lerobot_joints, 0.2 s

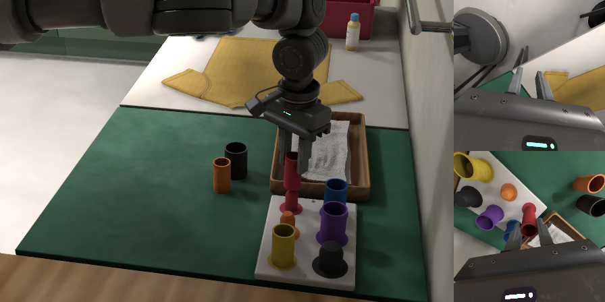R joints 105 47 -122 82 -70 13 109, 561 -449 116, 0 0 -100, -26 96 0, 30. L joints 114 32 -116 118 -70 12 93, 470 230 182, 0 0 -100, 98 17 0, 27. Torso joints 688. Camera 28 -1213 716, 39 75 -53, 88 -47 -1
{"right_j1.pos": 105.0, "right_j2.pos": 46.8, "right_j3.pos": -122.3, "right_j4.pos": 81.5, "right_j5.pos": -70.4, "right_j6.pos": 13.3, "right_j7.pos": 108.8, "right_grip.pos": 27, "left_j1.pos": 114.2, "left_j2.pos": 32.1, "left_j3.pos": -115.8, "left_j4.pos": 117.9, "left_j5.pos": -70.0, "left_j6.pos": 12.4, "left_j7.pos": 93.3, "left_grip.pos": 25, "t1.pos": 687.6}

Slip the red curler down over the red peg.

{"right_j1.pos": 103.7, "right_j2.pos": 46.6, "right_j3.pos": -122.3, "right_j4.pos": 81.0, "right_j5.pos": -69.4, "right_j6.pos": 12.8, "right_j7.pos": 108.7, "right_grip.pos": 23, "left_j1.pos": 114.2, "left_j2.pos": 32.1, "left_j3.pos": -115.8, "left_j4.pos": 117.8, "left_j5.pos": -70.0, "left_j6.pos": 12.4, "left_j7.pos": 93.2, "left_grip.pos": 25, "t1.pos": 687.5}
